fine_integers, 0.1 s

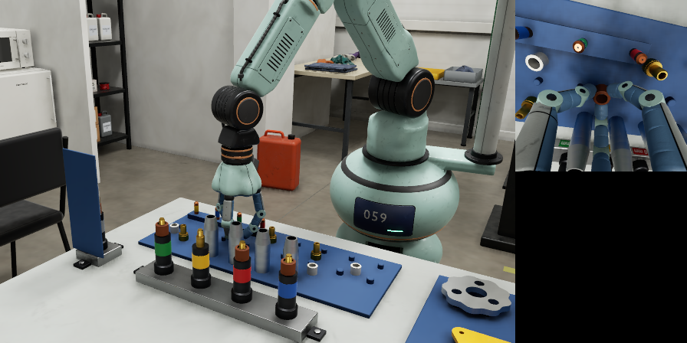R 413 -238 33, 0 0 -100, 46 89 0, 16, tips 0 -15 146, 15 8 146, -14 8 146. Base. Camera 1252 136 469, -88 -35 -32, -37 93 2
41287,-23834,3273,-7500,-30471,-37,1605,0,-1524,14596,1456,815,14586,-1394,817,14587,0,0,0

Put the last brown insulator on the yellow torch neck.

41949,-23728,6073,-7503,-30474,-33,134,0,-548,14064,132,73,13847,-104,45,13855,-14,7,0
